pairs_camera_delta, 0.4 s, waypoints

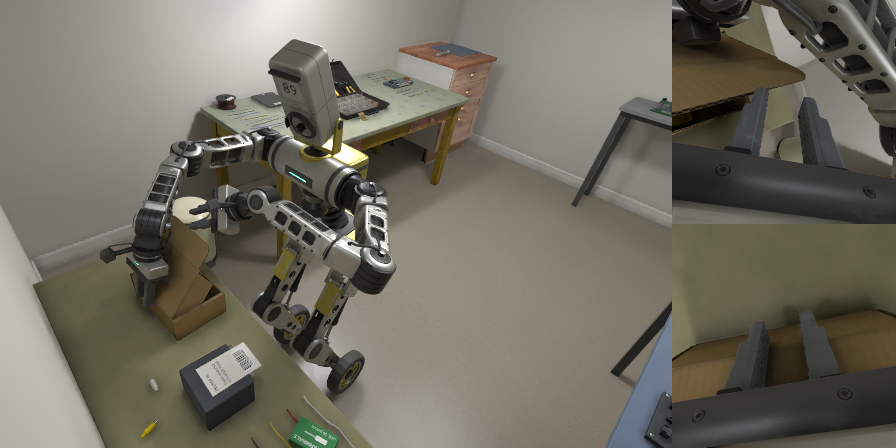R -475 180 982, -27 87 41, -73 -46 51, 28. L -350 -12 985, -89 20 40, -7 -95 30, 28. Base. Camera 843, 8 -80 -60

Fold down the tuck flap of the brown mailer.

R: position x=+0 y=+0 z=+0 rotation rx=+0.6 ry=+0.4 rz=-0.5 | L: position x=+5 y=+19 z=+25 rotation rx=-1.9 ry=-0.8 rz=+1.2 grip=+1 | base forward=+0 left=+0 turn_left=+0.0
